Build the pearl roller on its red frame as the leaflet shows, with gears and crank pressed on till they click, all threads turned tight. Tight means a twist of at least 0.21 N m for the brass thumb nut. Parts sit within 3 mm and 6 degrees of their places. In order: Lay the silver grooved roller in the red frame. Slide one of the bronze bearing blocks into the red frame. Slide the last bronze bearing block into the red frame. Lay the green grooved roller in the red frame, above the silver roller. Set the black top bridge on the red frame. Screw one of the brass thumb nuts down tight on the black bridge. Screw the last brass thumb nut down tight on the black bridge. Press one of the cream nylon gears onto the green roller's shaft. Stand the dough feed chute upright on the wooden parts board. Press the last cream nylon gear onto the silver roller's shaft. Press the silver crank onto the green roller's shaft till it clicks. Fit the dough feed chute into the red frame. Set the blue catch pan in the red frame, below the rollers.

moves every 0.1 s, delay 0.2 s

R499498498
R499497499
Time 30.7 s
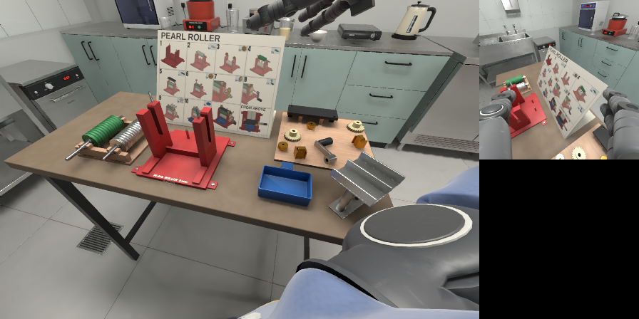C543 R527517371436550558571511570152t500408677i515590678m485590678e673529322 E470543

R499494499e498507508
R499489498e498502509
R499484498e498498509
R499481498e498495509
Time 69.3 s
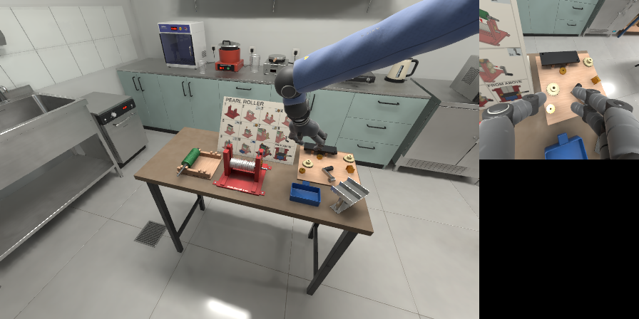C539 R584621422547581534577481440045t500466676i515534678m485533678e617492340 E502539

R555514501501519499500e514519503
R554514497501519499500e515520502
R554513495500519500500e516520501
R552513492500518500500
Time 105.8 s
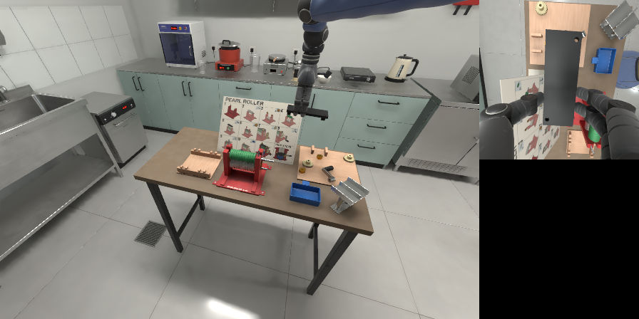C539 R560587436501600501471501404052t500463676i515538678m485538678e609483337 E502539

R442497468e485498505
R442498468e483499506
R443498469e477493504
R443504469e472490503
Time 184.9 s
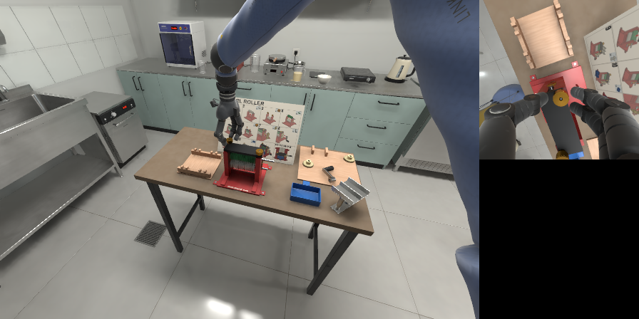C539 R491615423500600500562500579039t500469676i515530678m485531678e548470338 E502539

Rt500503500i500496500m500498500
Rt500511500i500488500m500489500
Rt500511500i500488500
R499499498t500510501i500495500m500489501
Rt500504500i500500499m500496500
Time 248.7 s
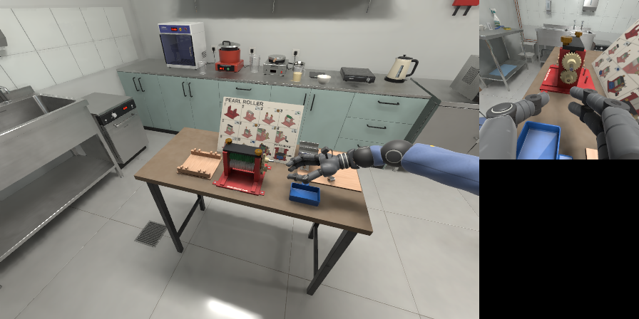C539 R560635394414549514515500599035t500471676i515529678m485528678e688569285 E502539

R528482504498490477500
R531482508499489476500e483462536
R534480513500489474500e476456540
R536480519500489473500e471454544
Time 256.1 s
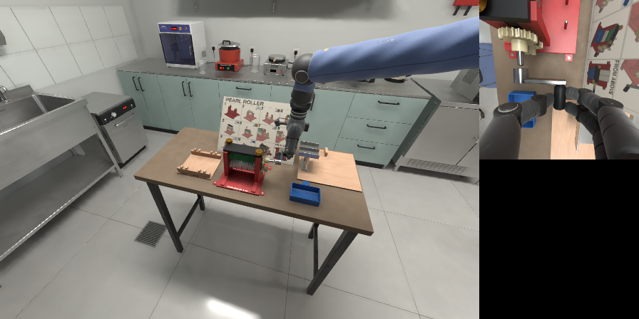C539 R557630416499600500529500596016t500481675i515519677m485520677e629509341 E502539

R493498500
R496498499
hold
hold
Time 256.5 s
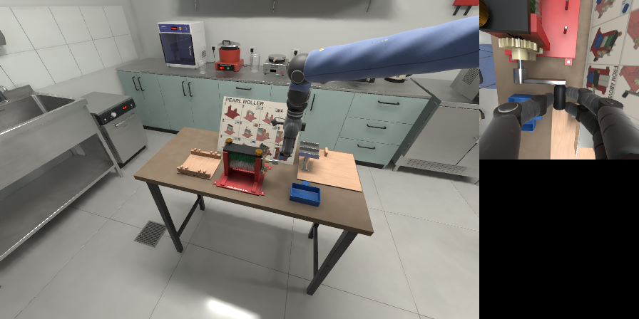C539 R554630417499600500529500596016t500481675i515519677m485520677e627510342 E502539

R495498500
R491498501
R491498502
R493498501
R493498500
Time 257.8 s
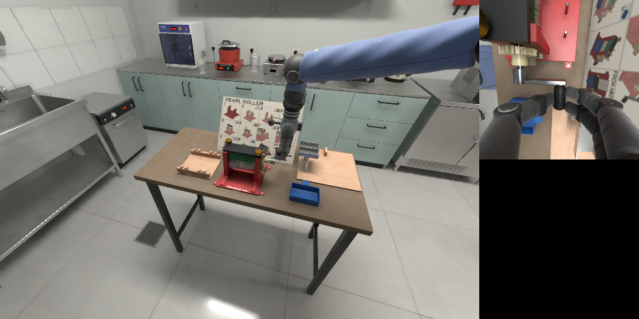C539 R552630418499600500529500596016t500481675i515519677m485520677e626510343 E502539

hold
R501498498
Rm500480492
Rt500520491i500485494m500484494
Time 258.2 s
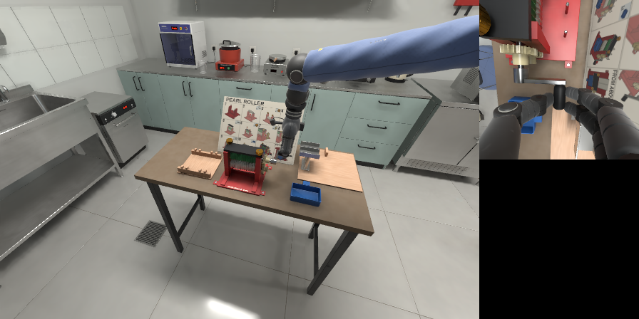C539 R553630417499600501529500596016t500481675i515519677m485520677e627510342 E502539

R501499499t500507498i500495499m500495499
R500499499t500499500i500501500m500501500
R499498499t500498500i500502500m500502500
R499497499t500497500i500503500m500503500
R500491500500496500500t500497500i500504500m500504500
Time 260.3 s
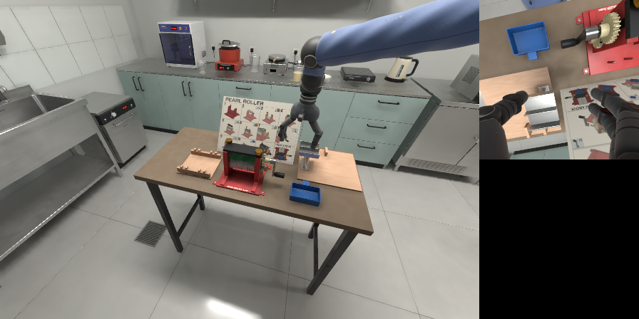C539 R567618425500600500409500542114t500431677i515567678m485567678e625496337 E502539

R510499504500472500500
R510498504501472499500e501504501
R509498503501472499500e504509502
R509499503500472500500
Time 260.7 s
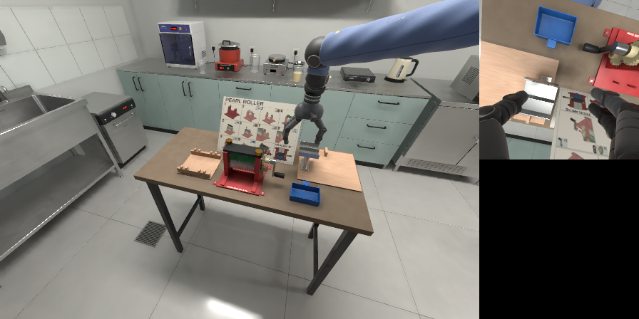C539 R572618427500600500400500500114t500431677i515567678m485567678e627498337 E502539

R509498504500472500500
R508498504501472499500e500503502
R509498503501472499500e503508502
R510499503500472500500
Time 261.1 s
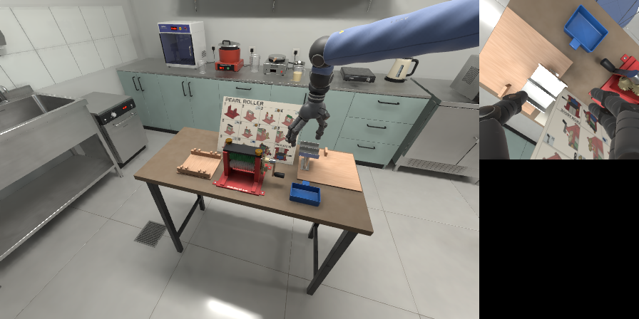C539 R576618429500600500409500458114t500431677i515567678m485567678e628499336 E502539

R509498504500472500500
R509498504500472500500e502507503
R509498503500472499500e503509503
R509499503501473499500
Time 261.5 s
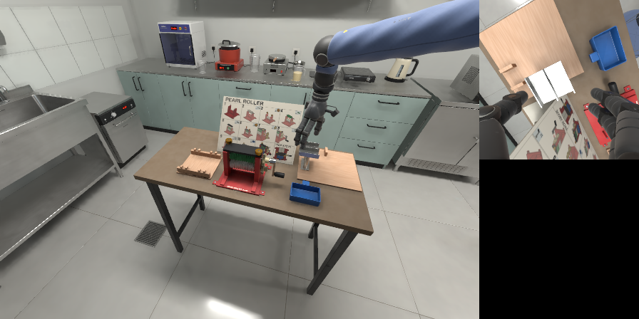C539 R581618431500600500436499424114t500431677i515567678m485567678e629499336 E502539

R508500503501476500500
R505507502500482500500e500510505
R503514501500489500500e504520507
R501511500500495500500e504518506
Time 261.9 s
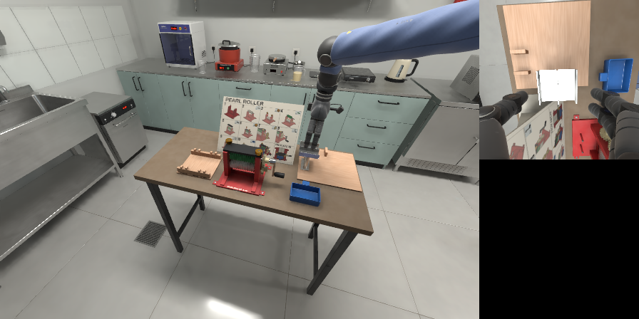C539 R585620433500600500467500406114t500431677i515567678m485567678e630501337 E502539

R500504499
hold
hold
hold
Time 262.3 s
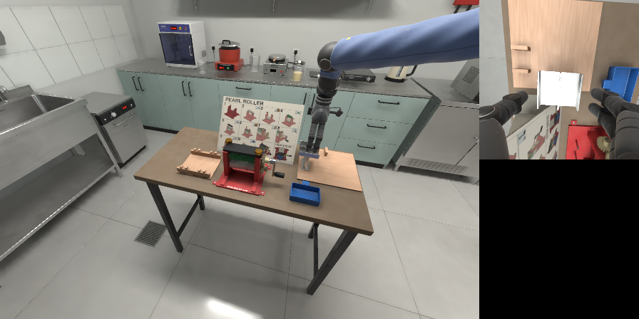C539 R585623433500600500471499404114t500431677i515567678m485567678e631504337 E502539

hold
R499509500
R498518500
R498521500
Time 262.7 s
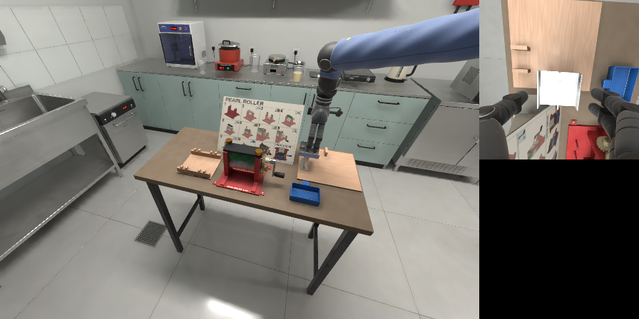C539 R586625433500600500471500404114t500431677i515567678m485567678e631505338 E502539

R499518500
R499513499
R499507498
hold
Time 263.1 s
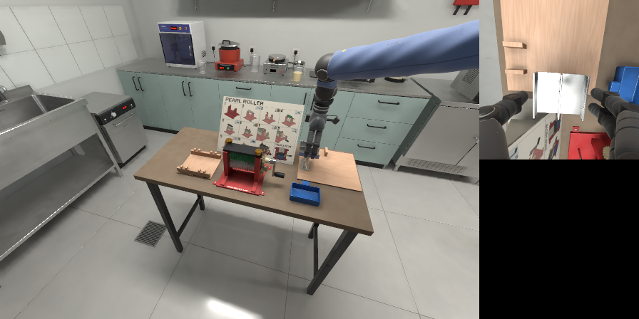C539 R585634433500600499471499404114t500431677i515567678m485567678e632510340 E502539

hold
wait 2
Rt500508500i500491500m500492500
Ri500488500m500488500
Rt500509500
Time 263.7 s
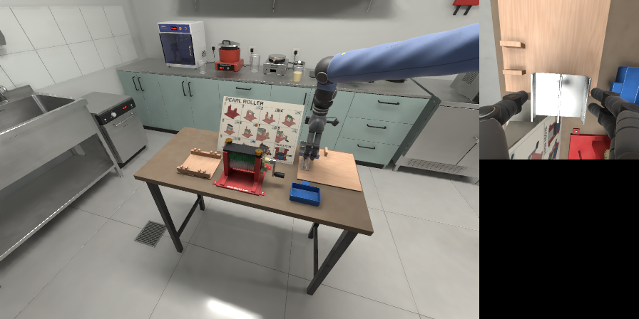C539 R585634433500600500471500404113t500431677i515567678m485567678e632511340 E502539

Rt500507500i500499500m500495500
Rt500503500i500495500m500495500
Rt500515500i500485500m500486500
Rt500526499i500475499m500477499
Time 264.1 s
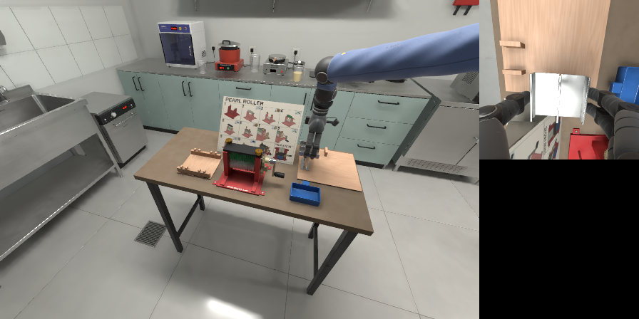C539 R585634433500600500471500404097t500439677i515559678m485559678e632511340 E502539

Rt500528498m500477499
R497493497500499499500t500531496i500474497m500475497
R494483492500496499500t500528497i500477498m500478498
R487477484500490500500t500525497i500480498m500480498
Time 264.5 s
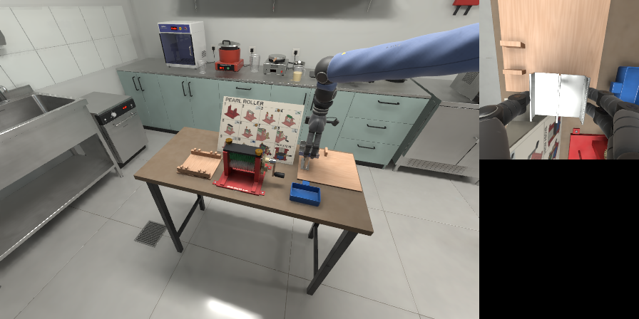C539 R585634433500600500471500404094t500440677i515556678m485556678e632510340 E502539

R478478474500483500500t500522499i500481499m500482499e502482491
R472484469500477500500t500520499i500483499m500483499e499483493
R470490471500474500500t500519499i500484499m500485499e501495497
R470494475500472500500t500518499i500485499e502505501
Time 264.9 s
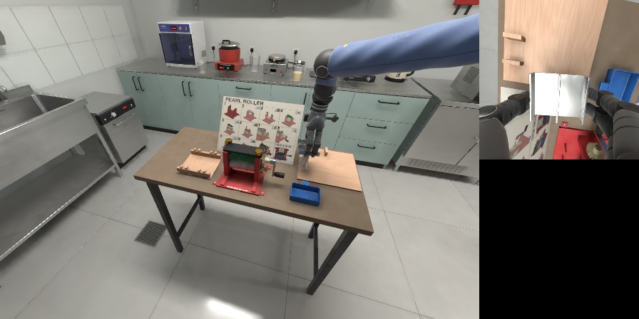C539 R578627425500600500490500400094t500439677i515556678m485556678e633502335 E502539

R472495480499471500500t500517499m500486499
R474494485499472500500i500486499
R475493491500472500500
R476493496500472500500m500487499
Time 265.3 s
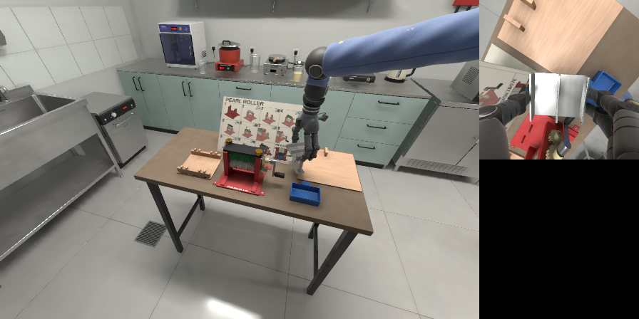C539 R566624415500600500533500406094t500439677i515556678m485556678e632500335 E502539

R478494502499473500500e480492508
R481494509499473500500e478494510
R482493514500472500500t500516499i500487499e485507512
R483494518500473501500e484509514
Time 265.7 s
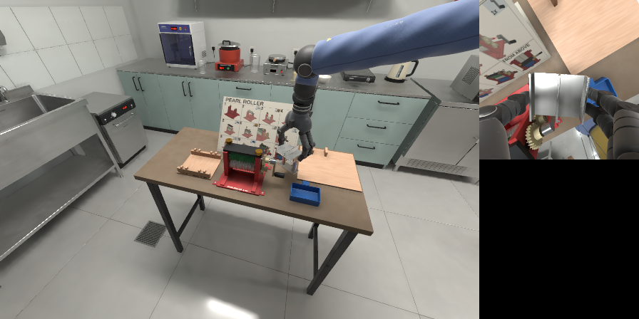C539 R556622415500600500570500428094t500439677i515556678m485556678e623496338 E502539

R485495523500474500500t500516500e476502514
R479494524501479500500m500488500e469499515
R469496521501486500500t500515500i500488500
R460497517501493500500m500489500
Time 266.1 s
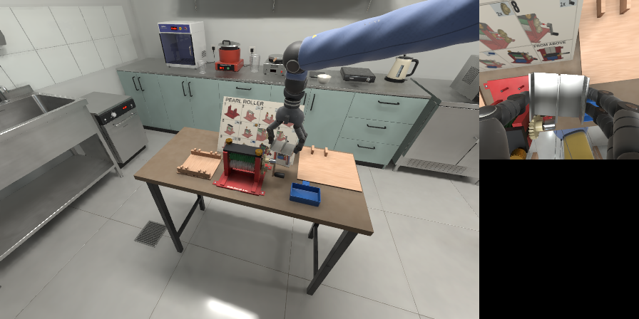C539 R549621424500600499592500462095t500439676i515556678m485556678e613497344 E502539

R453499514501497500500
R450500512t500517500m500488499
R450500511
R455500507
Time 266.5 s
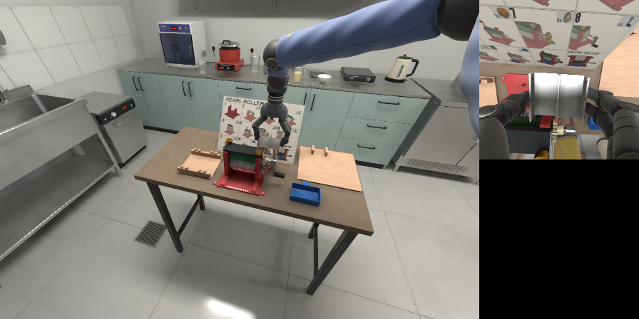C539 R532621432500600500596500472095t500439676i515556678m485556678e596499351 E502539

R465502501i500486499m500487499
R477502498
R488500497
hold
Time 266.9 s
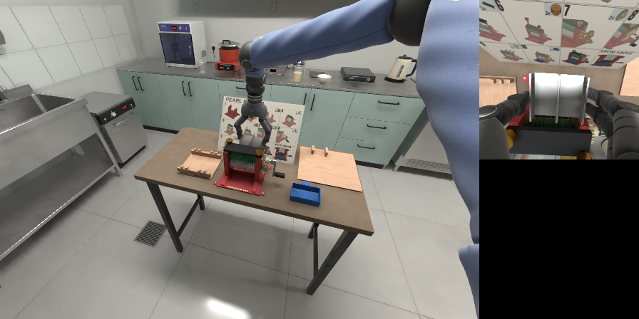C539 R514622434500600500596500471095t500439677i515556678m485556678e584502355 E502539

hold
hold
R498501495
R497505491500499500500
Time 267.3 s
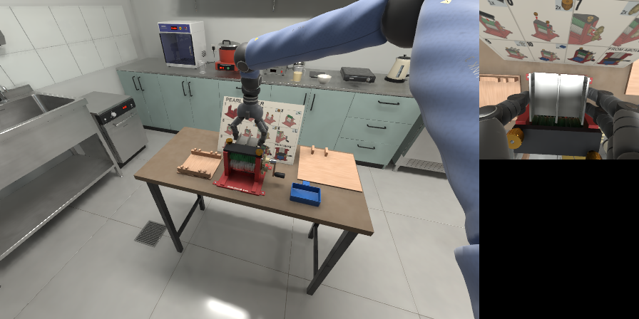C539 R513623434500600500596500471094t500439677i515556678m485556678e584502355 E502539

R498510492
R499514497t500516500i500488500m500488500
R500516499e494511506
R499513499
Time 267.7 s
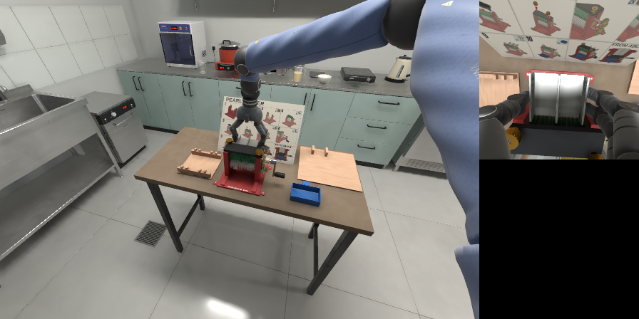C539 R512627432500600500596500472094t500439677i515556678m485556678e585504356 E502539

R498509498500500500500t500517499i500487499m500487499
R499506498t500518499i500485499m500486499
R499503499t500519499
Rt500518499
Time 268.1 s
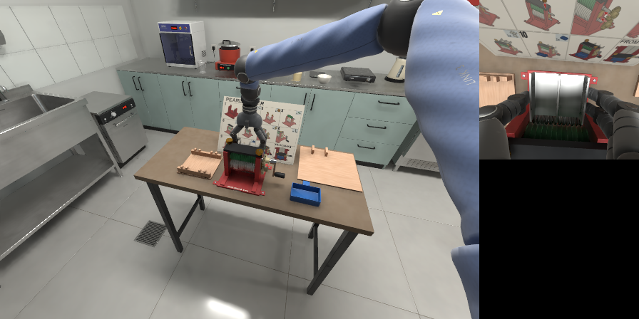C539 R512633432500600500596500472094t500439677i515556678m485556678e584506357 E502539

Ri500486499
hold
R499498499t500513500i500489500m500490500
R499499499t500504500i500496500m500497500
Rt500499500i500501500m500501500
R499499499t500498500i500502500m500502500
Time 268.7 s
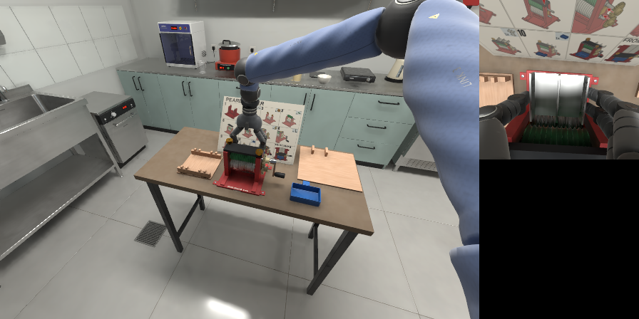C539 R512634432500600500596500472095t500439677i515556678m485556678e584507357 E502539

Rt500497500i500503500m500503500
R499493498t500496500i500504500m500504500
R499486498t500495500i500507500m500507500
R499475499t500498500
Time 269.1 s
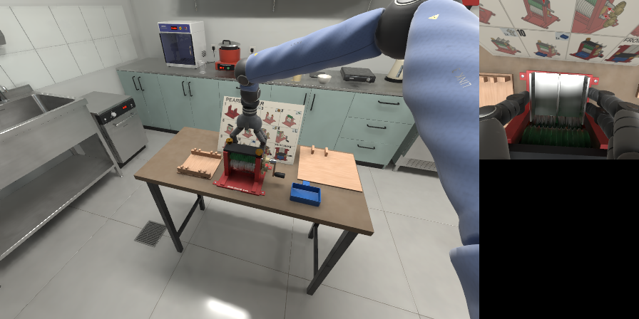C539 R512634432500600500596500472100t500436677i515559678m485559678e585507357 E502539

R499465499i500503500
R499460499m500501500
R501460497500501500500
R509465493499507499500
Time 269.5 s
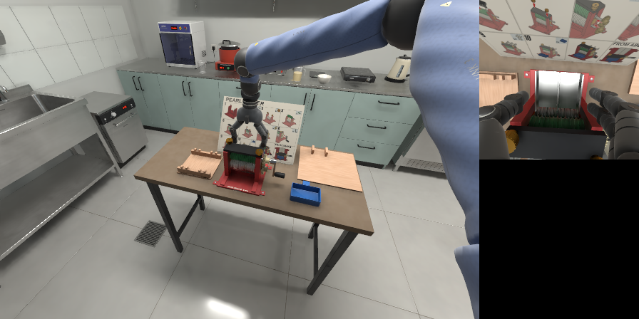C539 R512621432500600500596500472109t500433677i515565678m485565678e585499354 E502539

R518471488499514499500
R528483481499521499500
R536495476499527499500e536501491
R540509475499530498500
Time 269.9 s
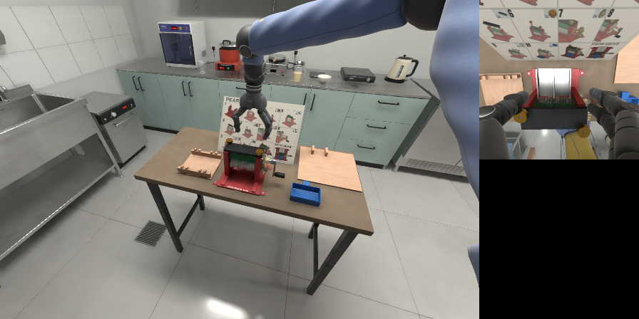C539 R518608428500600500591500458109t500433677i515565678m485565678e594493349 E502539

R540519475498530498500
R539525474498530499500
R539525474498530499500
R540525474498530499500
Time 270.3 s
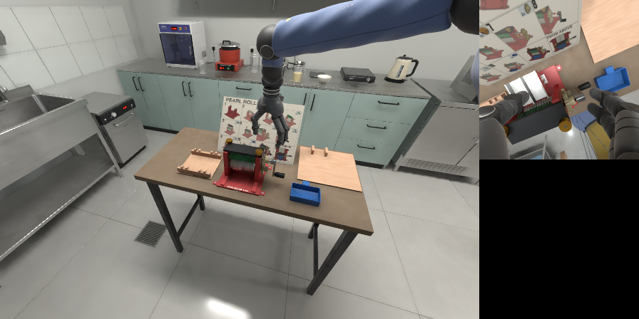C539 R536614418502600498563497422109t500433677i515565678m485565678e613499345 E502539

R539525474498530499500e540522488
R540525474498530499500e540522485
R540525474497530500500e541524483
R539525475497529500500
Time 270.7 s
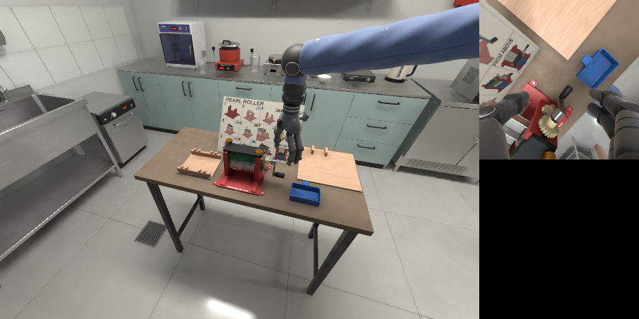C539 R554625406501600495521495402109t500433677i515565678m485565678e632508339 E502539

R536524477498527500500
R527526483499520500500
R516525489499512500500
R506516494499506499500
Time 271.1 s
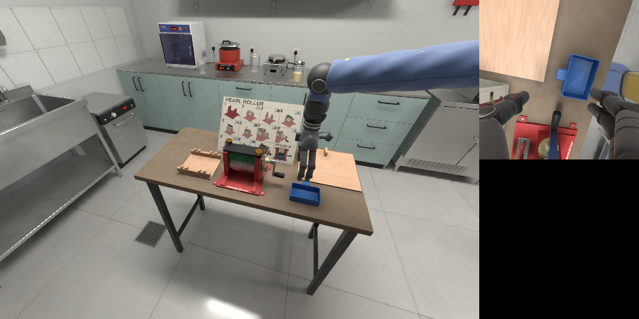C539 R571637396498600492479492403109t500433677i515565678m485565678e648519331 E502539

R500504498
R499499499500500500500
hold
hold
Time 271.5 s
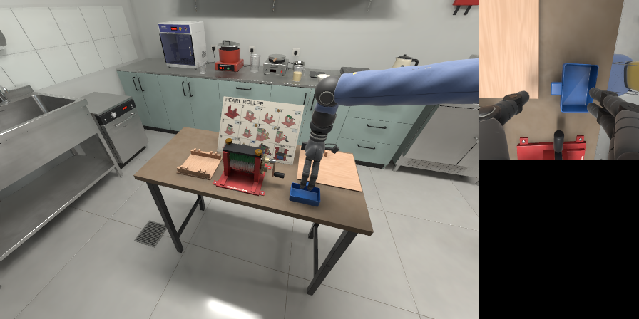C539 R574643395498600491471491405109t500433677i515565678m485565678e650522330 E502539

hold
R501504499t500505500i500497500m500497500
R502510499t500512500i500489500m500489500e501506501
R503512499t500512500i500489500m500489500e500506502
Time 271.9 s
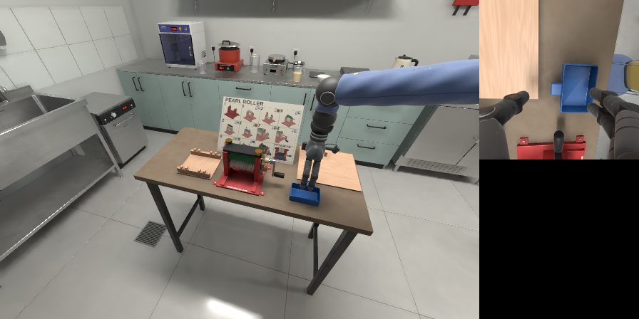C539 R574643395497600491471491405109t500434677i515565678m485565678e650523330 E502539

R502511499i500489500m500489500
R500512499t500504500i500489500m500488500
R499513499t500503500i500488500m500488500
R499510500t500505500i500488500m500488500
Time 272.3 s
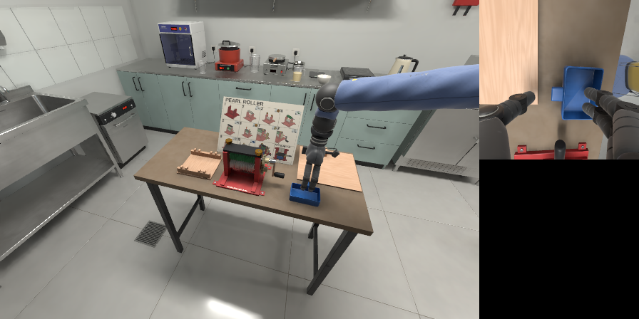C539 R575650394497600491471491405085t500445677i515552678m485553678e650525331 E502539

R499507500t500511500i500488500m500488500
R499503499t500512500i500489500m500489500
Rt500512500i500494500m500494500
Rt500501500i500498500m500498500
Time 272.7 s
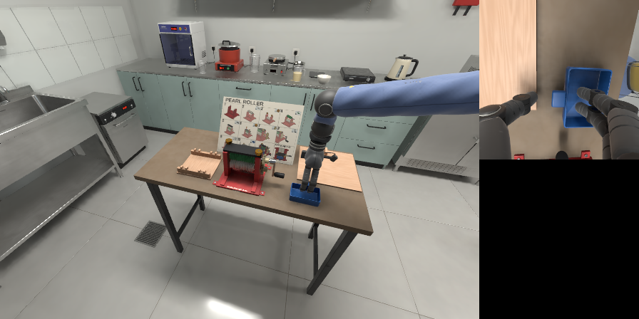C539 R575654395497600491471491405062t500453677i515538678m485538678e650528332 E502539

Rt500507498i500492498m500492498
Rt500504500i500498500m500498500
hold
Rt500500501i500500501m500500501
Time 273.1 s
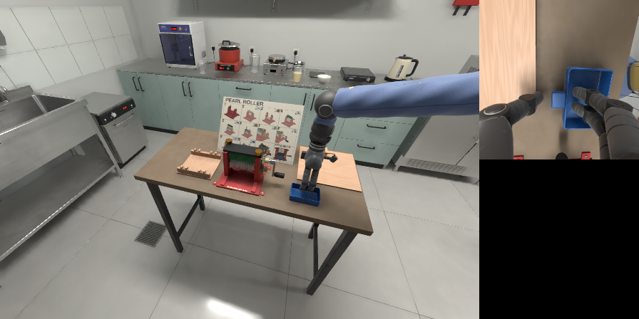C539 R575654395497600491471491405046t500462676i515531678m485531678e650528332 E502539

Rt500500501i500499500m500499500
Rt500509500i500494500m500494500
Rt500512500
Rt500512500i500494500m500495500
Rt500506500i500494500m500494500
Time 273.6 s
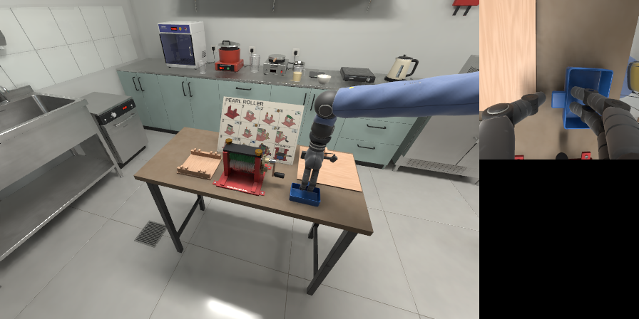C539 R575654395497600491471491405038t500468677i515528678m485528678e650528332 E502539

Rt500505499i500495499m500495499
Rt500512495i500490497m500490497
Rt500517493i500487495m500487495
R496492496500497500500t500514494i500489496m500489496
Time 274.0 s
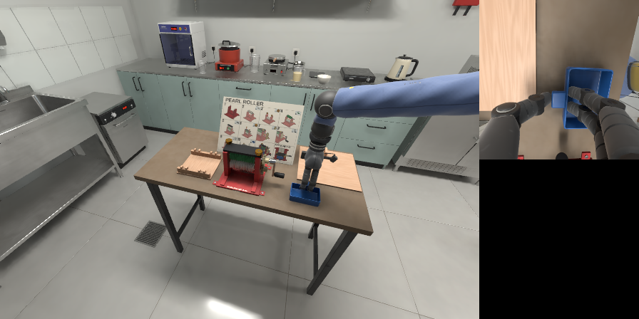C539 R575654395497600491471491405025t500476677i515524678m485524678e650528332 E502539

R491482493500493500500t500515494i500488496m500488496
R483477487501486499500
R475479480500479499500t500516494i500487496m500487496e489483504
R470485477500475500500e485485507
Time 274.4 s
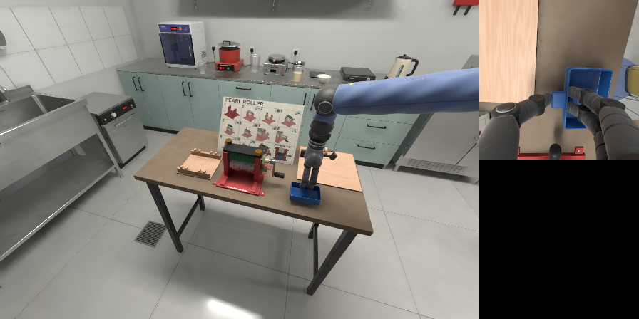C539 R572649392498600492482492402024t500477676i515523678m485523678e649524331 E502539

R469493477499473500500e483489510
R469497478499472500500
R470499480500472500500
R470498481500472500500
